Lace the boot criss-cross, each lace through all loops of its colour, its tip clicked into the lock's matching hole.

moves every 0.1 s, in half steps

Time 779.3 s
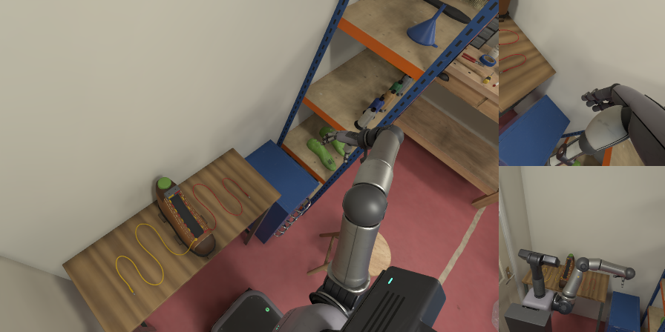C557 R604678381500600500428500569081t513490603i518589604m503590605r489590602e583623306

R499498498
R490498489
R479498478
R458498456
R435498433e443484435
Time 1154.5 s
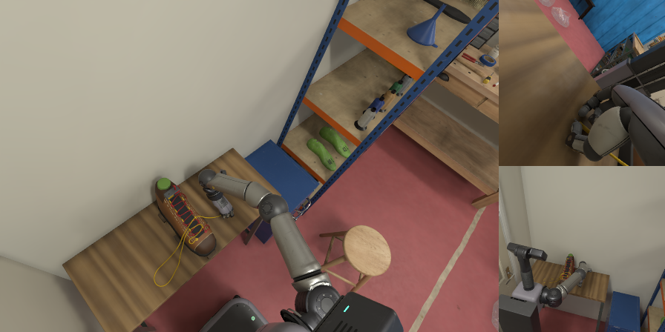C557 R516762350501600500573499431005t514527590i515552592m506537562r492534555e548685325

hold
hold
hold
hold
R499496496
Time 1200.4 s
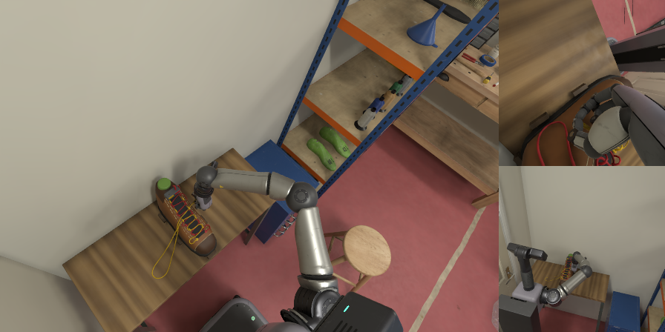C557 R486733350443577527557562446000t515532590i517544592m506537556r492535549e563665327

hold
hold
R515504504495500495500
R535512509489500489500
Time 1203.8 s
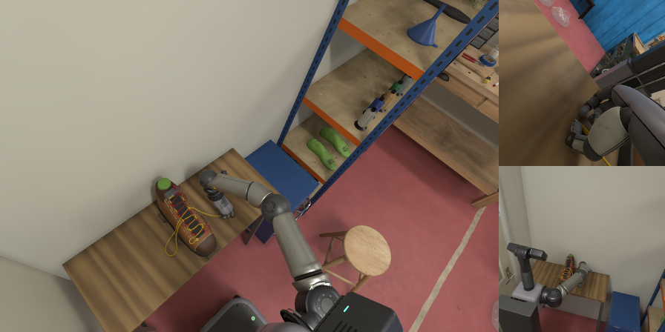C557 R516762350500600500572500431005t515527590i515552592m506537562r492533555e550685326

hold
hold
hold
R497492495
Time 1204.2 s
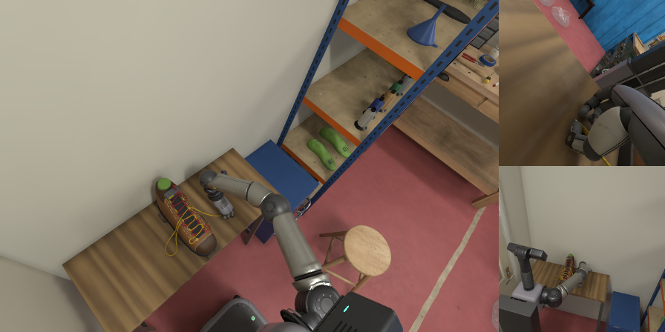C557 R516762350500600500572500431005t515527590i515552592m506537562r492533555e550685326

R492484490
R484478481
R476480473
R474486472
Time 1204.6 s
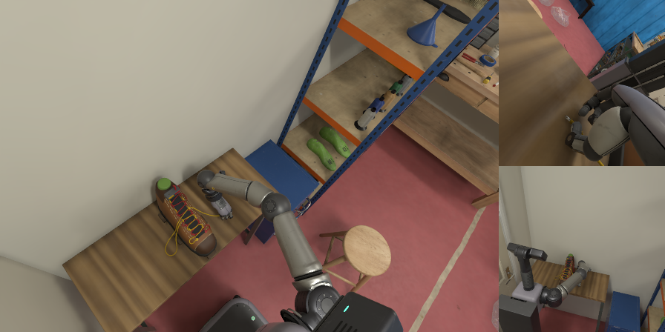C557 R514760348500600500572500431005t515527590i515552592m506537562r492533555e550683326

hold
hold
hold
R499498496
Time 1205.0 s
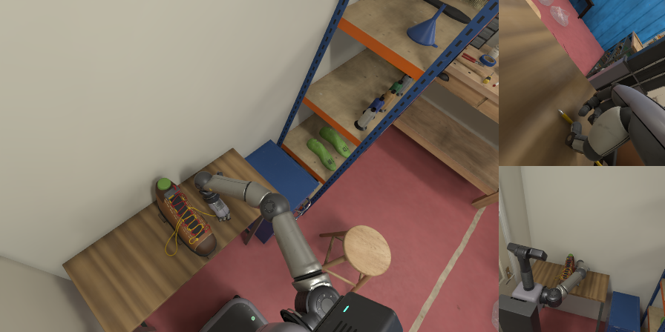C557 R512759346500600500572500431005t515527590i515552592m506537562r492533555e548682325

hold
hold
hold
hold
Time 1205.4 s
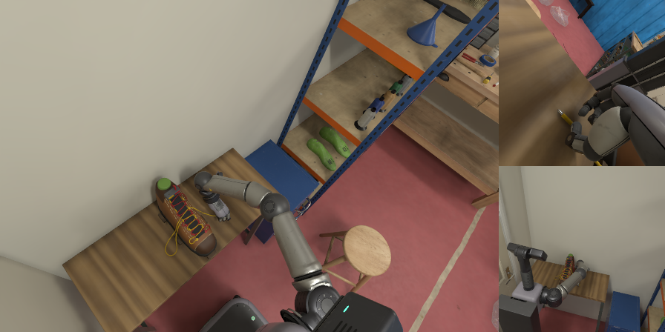C557 R512759346500600500572500431005t515527590i515552592m506537562r492533555e548682325

R499506498500498500500
R499512496500496500500
R499518496
R499520496500496500500
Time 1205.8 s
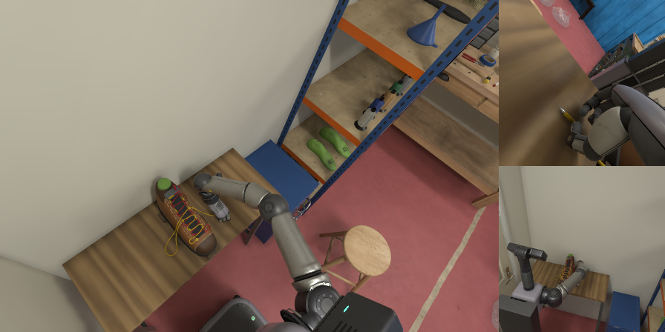C557 R512761346500600500574500432005t515527590i515552592m506537562r492533555e548683325

hold
R501508498
hold
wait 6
R501500498t500505500i500495500
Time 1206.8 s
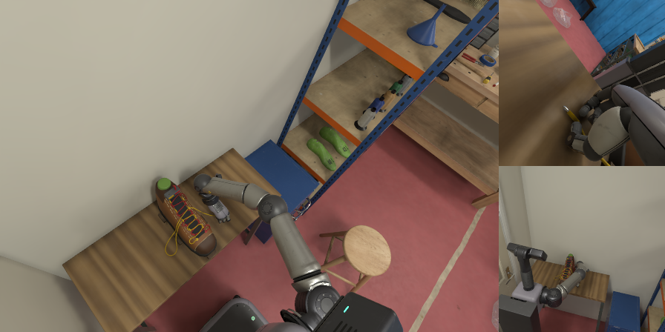C557 R512762346500600500574500433005t515527590i515552591m506537562r492533555e547685325

hold
hold
Rt500503500i501496500
Ri501496500
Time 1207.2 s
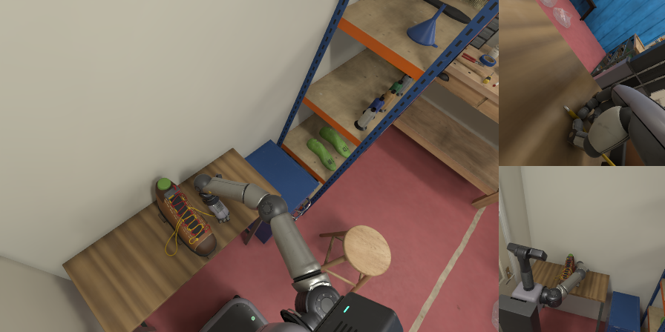C557 R512763346500600500574500433000t515532590i516547591m506537562r492533555e547685325

Rt500498500i500498500
Rt500501499i500498499m500500499
Rt500504498i500496498m500500497r500500498
hold
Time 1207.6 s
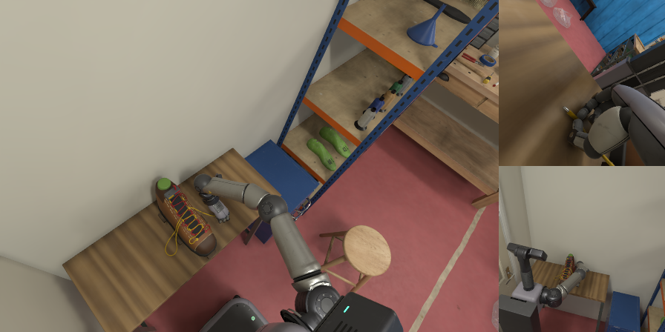C557 R513763346500600500574500433000t514532590i516545591m506537561r492533555e547685325

Rm500500497r500500497
Rm500500497
Rr500500498
Rm500500497r500500498
Rr500500498
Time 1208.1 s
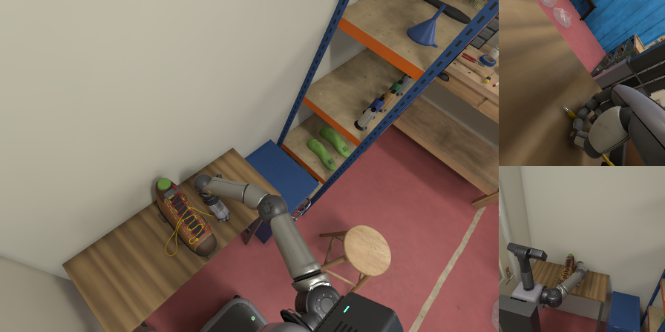C557 R513763346500600500574500433000t514532590i516545591m506537556r492533551e547685325

hold
R499490498m500500498r500501498
R499470498
R498434499500498500500
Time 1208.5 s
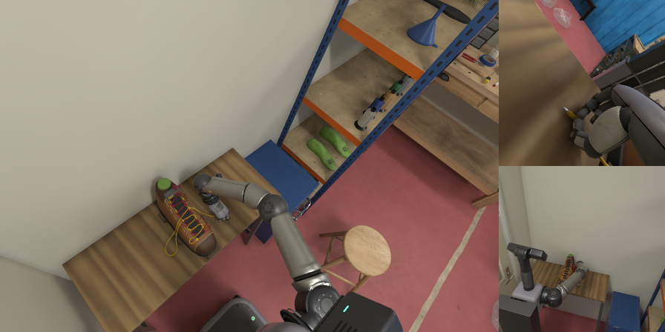C557 R512761346500600500574500433000t514532590i516545591m506537554r492534549e548684325

R499394502500492500500
R504362507500472500500t501504498r499501499
R512344518500442500500
R517340527500414500500e524392488
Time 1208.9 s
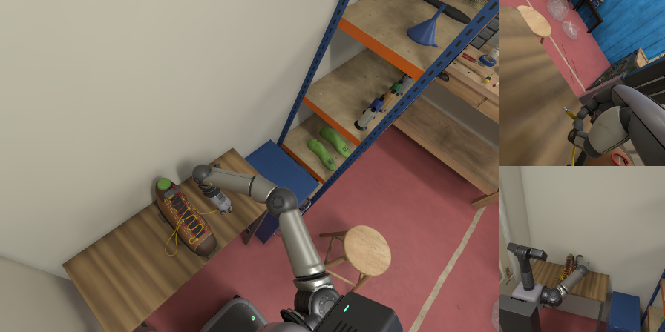C557 R513741348500600500584500446000t514532590i516545592m506537554r491535548e551673326

R522346535500392500500e521376475
R524352535501382498500e526370464
R524356533503378495500e537370456
R522358527508376492500e554382454
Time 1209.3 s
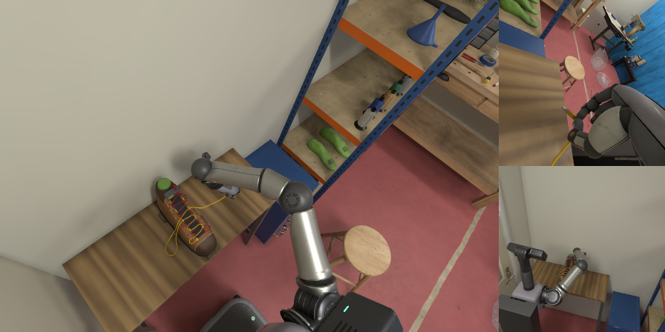C557 R516719353500600501600500504000t514532590i516545592m506537554r491535548e555654321

R518360519516376488500
R514362510523378485500
R508362500531378485500
R504364493537380485500e615440458
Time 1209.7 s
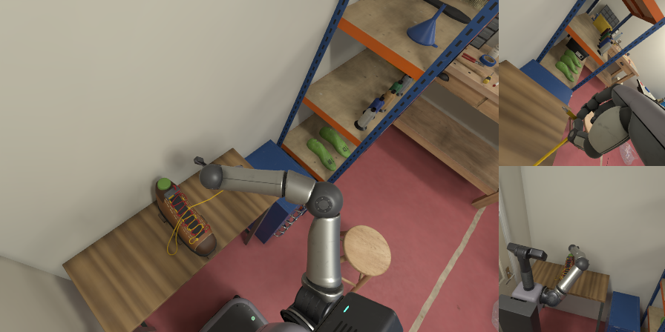C557 R518698356502599513577490563000t514532590i516545592m506537554r491535548e567639314

R500366485543382485500e624458461
R497366479549386486500e632482469
R495364474555390488500e644520489
R496356470560394493500e648566513
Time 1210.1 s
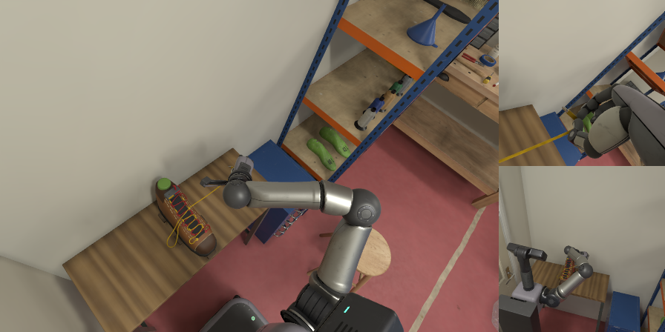C557 R518677354493593537527466590000t514532590i516545592m506537554r491535548e587634309

R496346468564400501500e641606530
R500332469570410510500e619628534
R502324469571426521500e591626531
R506318469569444535500e558606524
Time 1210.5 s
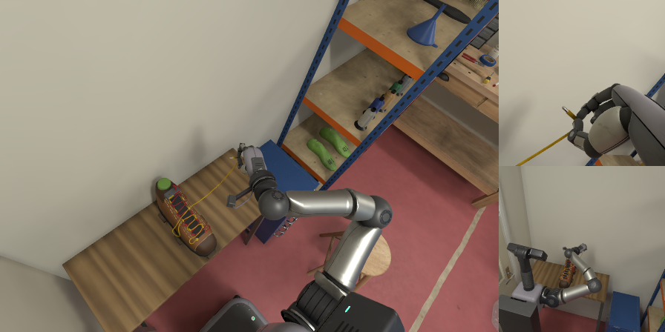C557 R517652350466575557489437577000t515532590i516545592m506537554r491535548e606651314

R506318469566464547500e535574518
R506320469561476558500e516542510
R504322468557482565500
R502326469553486566500
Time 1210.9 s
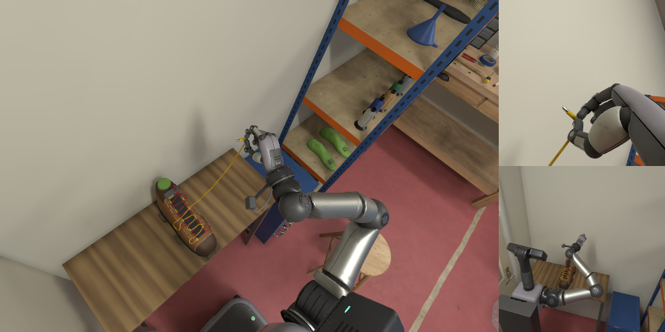C557 R517624346440540569502414551000t515532590i516545592m506537554r491535548e610659316

R500334471549486565500
R497354474543488557500
R495386480535490547500
R493422486524492533500
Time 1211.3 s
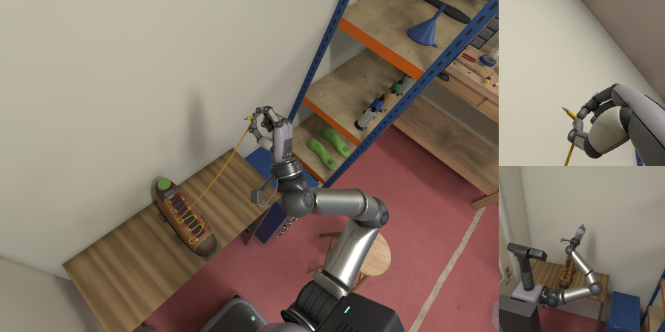C557 R517601342429505571525409532000t515532590i516545592m506537554r491535548e608656316

hold
hold
hold
hold
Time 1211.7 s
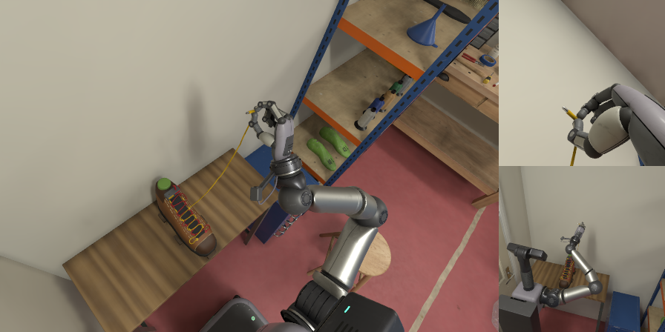C557 R517597342428498570530409528000t515532590i516545592m506537554r491535548e607655316

hold
hold
hold
hold
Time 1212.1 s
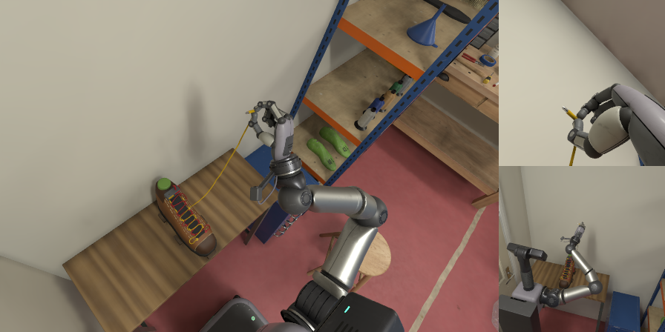C557 R517597342428498570530409528000t515532590i516545592m506537554r491535548e607655316

R497498497
hold
hold
hold
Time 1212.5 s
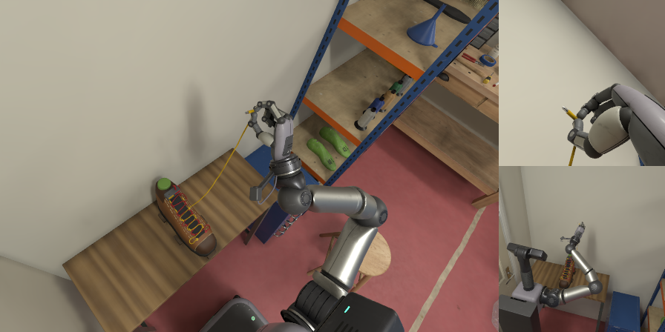C557 R516597342428498570530409528000t515532590i516545592m506537554r491535548e607655316

hold
hold
hold
hold
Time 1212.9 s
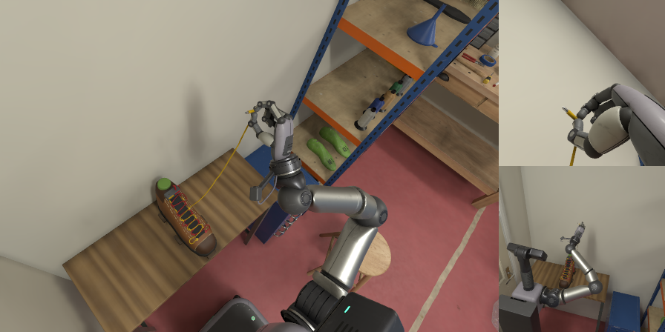C557 R516597342428498570530409528000t515532590i516545592m506537554r491535548e607655316

hold
hold
hold
hold
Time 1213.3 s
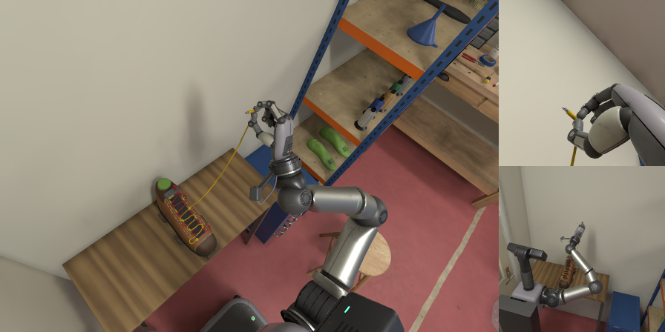C557 R516597342428498570530409528000t515532590i516545592m506537554r491535548e607655316

hold
hold
hold
hold
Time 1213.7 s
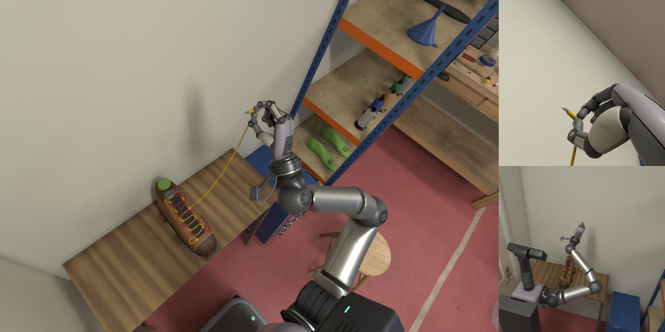C557 R516597342428498570530409528000t515532590i516545592m506537554r491535548e607655316

hold
hold
hold
hold
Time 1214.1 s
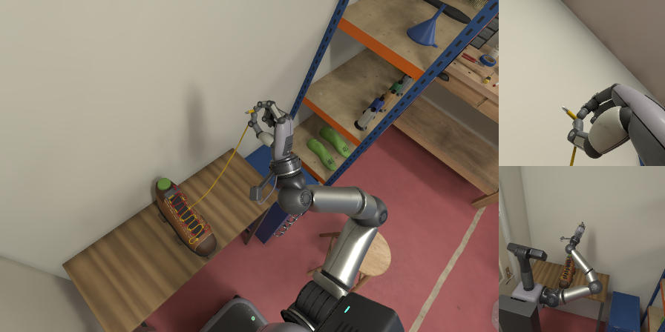C557 R516597342428498570530409529000t515532590i516545592m506537554r491535548e607655316

hold
hold
hold
R501516502496498493500
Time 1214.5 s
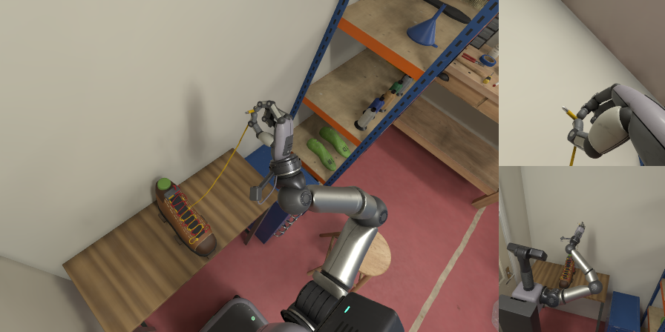C557 R516597342428498570530409529000t515532590i516545592m506537554r491535548e607655316

R506538510493496481500
R515574523487494465500
R522606533480490451500
R526634540473488439500
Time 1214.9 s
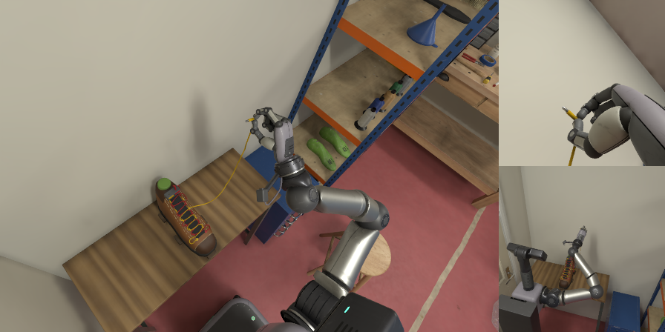C557 R519609346427516567513408536000t515532590i516545592m506537554r491535548e611660316

R529650545469484430500
R527660545468482425500
R527662547468482425500
R525666546468482425500
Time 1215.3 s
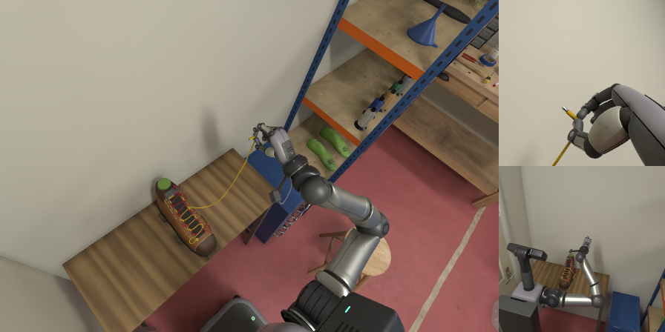C557 R524634353436553555476417550000t515532590i516545592m506537554r491535548e619673314

R519668544470484428500
R508672539473488433500
R497674534477494440500
R481676526484500450500
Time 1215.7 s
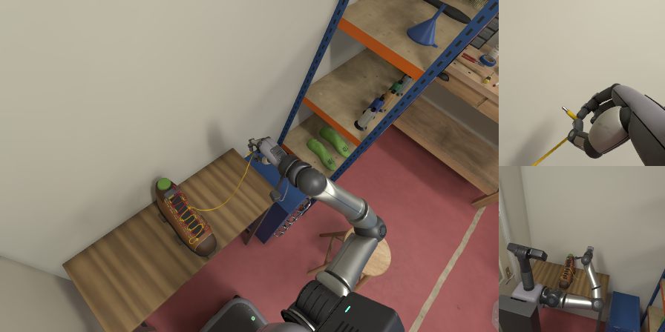C557 R526661359456579543447438559000t515532590i516545592m506537554r491535548e621679313

R465676515490508460500
R449674505498514470500
R437670496503518480500
R425660486509520488500
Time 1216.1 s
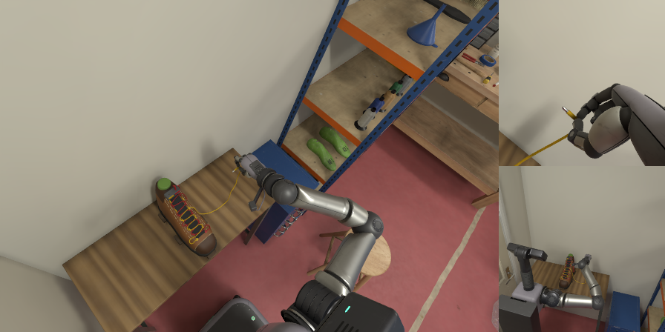C557 R519688361472585544443448564000t515532590i516545592m506537554r491535548e619679315

R416648475514522493500e416452550
R408620459518524496500
R400592442522524502500
R396558426524522504500
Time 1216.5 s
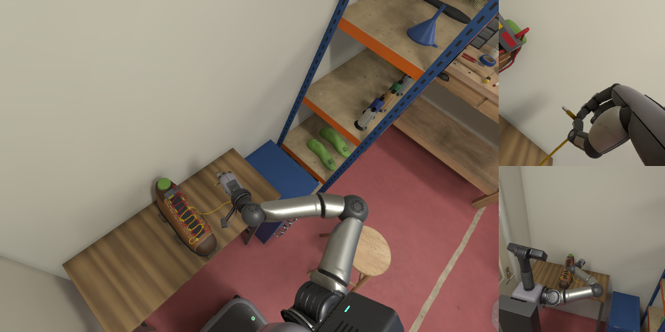C557 R506707355481582555450444566000t515532590i516545592m506537554r491535548e604670323

R395536420527522507500
R398520417527522507500e304472522
R402516418525520507500e312494507
R415524432521516506500e338510496
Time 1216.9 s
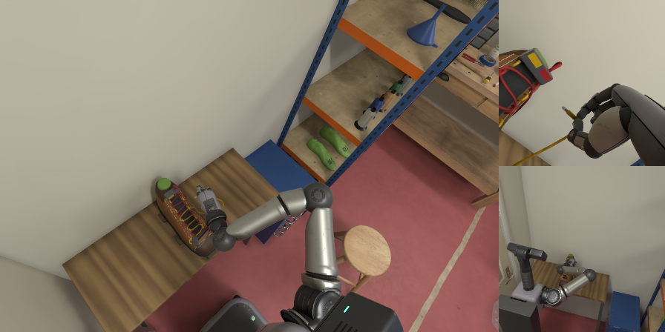C557 R491710344485573567459434563000t515532590i516545592m506537554r491535548e575664328

R431538448515512504500
R451552468
R463560482
R473562491
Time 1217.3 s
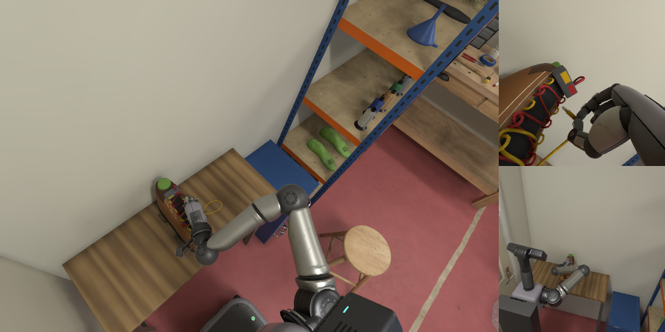C557 R483718339487569571463430561000t515532590i516545592m506537554r491535548e557668326

R479554494
R485538496
hold
hold
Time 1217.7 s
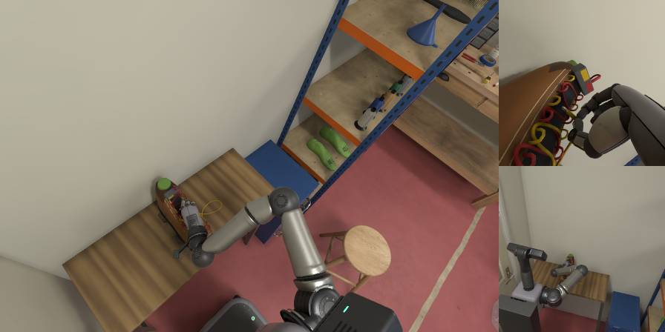C557 R480724339487569571462430561000t515532590i516545592m506537554r491535548e552672326

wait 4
R501498498
R502498499
hold
hold
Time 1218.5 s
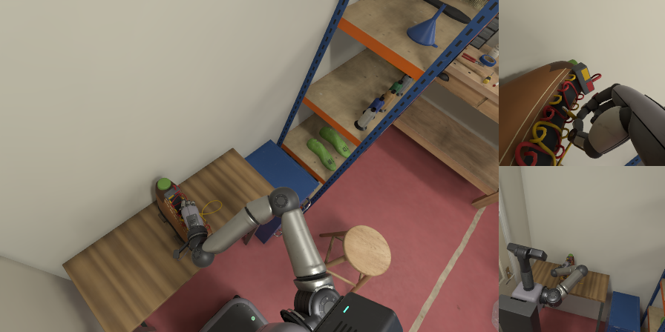C557 R481724339487569571462430561000t515532590i516545592m506537554r491535548e552672326

R501498496
hold
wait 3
R494500498497498505500
R488502499494494509500
